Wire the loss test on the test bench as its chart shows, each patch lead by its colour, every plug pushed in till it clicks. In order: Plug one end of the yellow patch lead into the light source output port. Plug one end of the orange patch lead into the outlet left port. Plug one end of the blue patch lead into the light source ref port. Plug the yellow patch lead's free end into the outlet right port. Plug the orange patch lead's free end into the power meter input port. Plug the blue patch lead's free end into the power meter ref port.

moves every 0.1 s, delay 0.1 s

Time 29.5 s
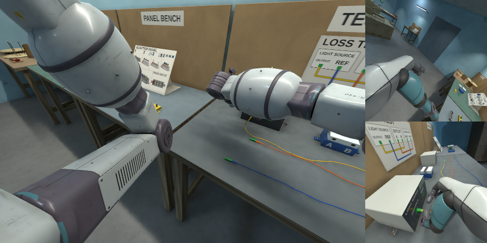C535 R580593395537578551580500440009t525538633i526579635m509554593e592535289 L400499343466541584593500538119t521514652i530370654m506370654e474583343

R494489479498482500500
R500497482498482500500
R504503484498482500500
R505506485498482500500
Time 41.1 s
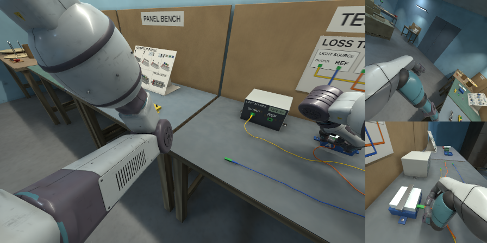C535 R644600352531588536574502433000t523547633i528567636m509556581e638529246 L400499343466541584593500538119t521514652i530370654m506370654e474583343

hold
Rt502507498i502493496m500500498
R502500501t502507497
R503500503
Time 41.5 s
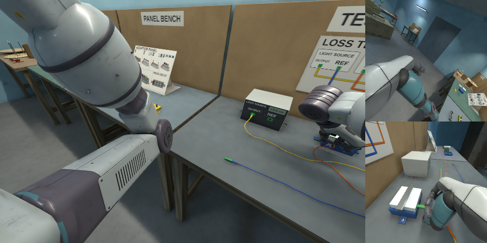C535 R644600352531588536574502433000t523547633i528567636m509556579e638529245 L400499343466541584593500538119t521514652i530370654m506370654e474583343

R503500505i500492495
R503501506
R504501506
R505501505
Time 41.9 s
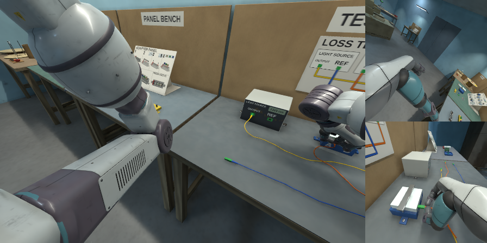C535 R645600353531588536574502433000t522547633i527568636m509556579e638529246 L400499343466541584593500538119t521514652i530370654m506370654e474583343

hold
hold
hold
R502501503
R503501504
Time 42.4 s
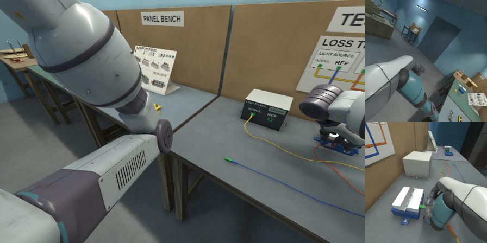C535 R646600354531588537574502433000t522547633i527568636m509556579e638529247 L400499343466541584593500538119t521514652i530370654m506370654e474583343

R503501504
hold
hold
R501501501t502503499i501496498
R499501499t500499500i500499500
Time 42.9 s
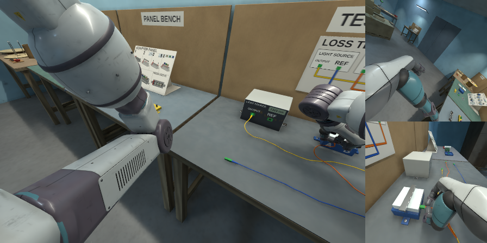C535 R646600354531588537574502433000t522547633i527568636m509556579e638529247 L400499343466541584593500538119t521514652i530370654m506370654e474583343

R499501498i500501500
hold
Rt500499500i500502500
Rt500498500i500502500
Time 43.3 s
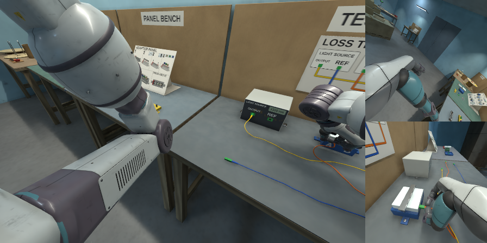C535 R645600353531588537574502433000t522546633i527569636m509556579e638529246 L400499343466541584593500538119t521514652i530370654m506370654e474583343

Rt501494500i499506499m500499506
Rt502492500i499508499m500498509
Rt502495500m500498509
Rm500500507
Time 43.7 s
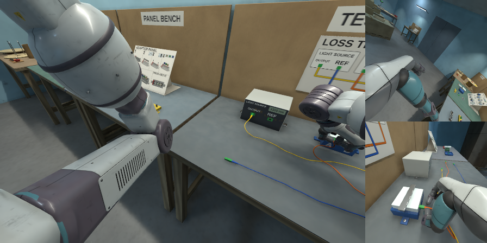C535 R645600353531588536574502433005t523540633i526576635m509554586e638529246 L400499343466541584593500538119t521514652i530370654m506370654e474583343

Rm500501505
R498494498t501498500i500502500
R496487496m500501502
R494482491501497500500t500499500
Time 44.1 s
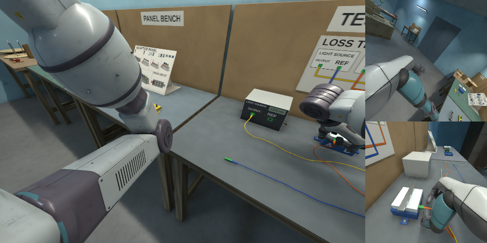C535 R645599352531588536574502433008t524538633i526579635m509554592e638529246 L400499343466541584593500538119t521514652i530370654m506370654e473583343

R492480487501493500500
R488481483502489500500
R483482481502486501500
R478487483502483501500
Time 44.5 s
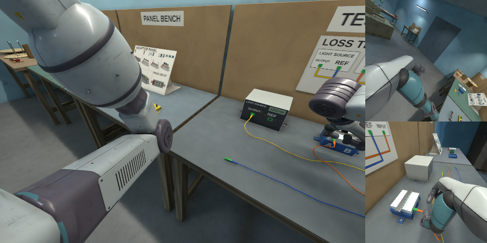C535 R639589346524587543583504445009t524537633i526580635m509555593e643523234 L400499343466541584593500538119t521514652i530370654m506370654e474583343

R474494487502483500500
R470501491502483500500
R467504494502482501500e506498484
R466505496503482501500
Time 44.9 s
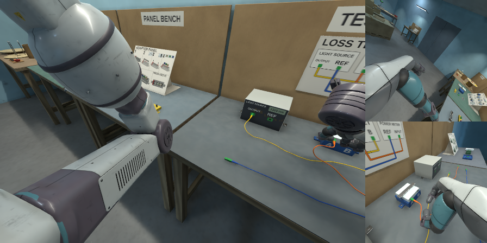C535 R626588341512585551595505469009t524537633i526580635m509555593e647522225 L400499343466541584593500538119t521514652i530370654m506370654e474583343

R466505496503483501500
R466505495503483501500
R466505496502482501500
R466506496502482501500
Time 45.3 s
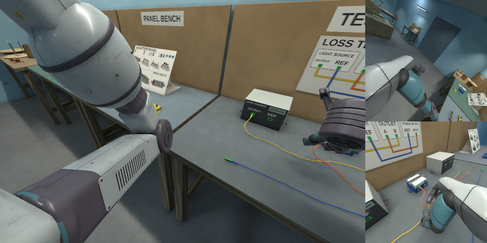C535 R610590340498583555600506495009t524537633i526580635m509555593e649523221 L400499343466541584593500538119t521514652i530370654m506370654e474583343

R466506496503483501500e503502491
R466506497503483501500
R466505497503482501500
R467506496503482501500
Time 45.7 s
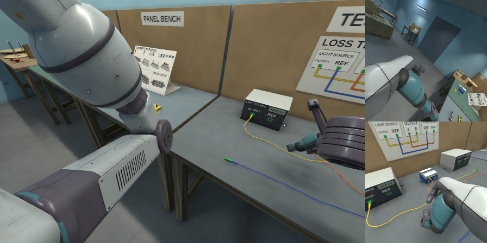C535 R594593338483581556598506521009t524537633i526580635m509555593e650525218 L400500343466541584593500538119t521514652i530370654m506370654e474583343

R467505496503482501500
R467505497502482501500e501504496
R466506497502483501500e501503498
R466505497503483501500e501505498
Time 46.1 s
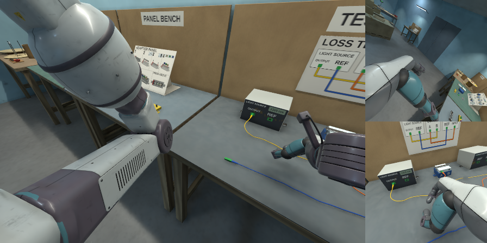C535 R579595336468579552589506546009t524537633i526580635m509555593e651527216 L400499343466541584593500538119t521514652i530370654m506370654e474583343

R466505498503482501500e500505500
R467506498503482501500e501506499
R467506498503482501500e500507501
R467507498503482501500e498506505
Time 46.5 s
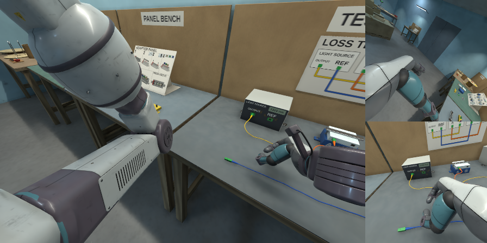C535 R563597335455577545573503568009t524537633i526580635m509555593e651530217 L400500343466541584593500538119t521514652i530370654m506370654e474583343

R468511498502483501500
R474514502502484501500
R480520504502485501500
R487520504502488501500
